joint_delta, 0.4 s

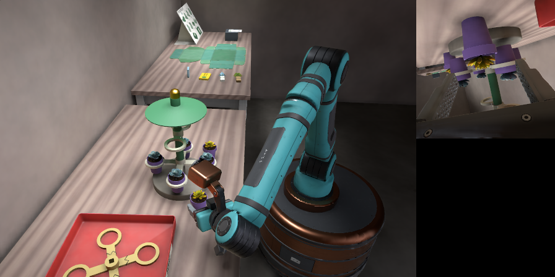R joints -42 22 100 -53 100 132, 663 305 91, 18 -89 -42, 98 20 0, 77. Base. Camera 779 913 747, -18 -81 -56, -97 22 -1

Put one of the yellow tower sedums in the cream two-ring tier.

R502516493508537522500 B500500500
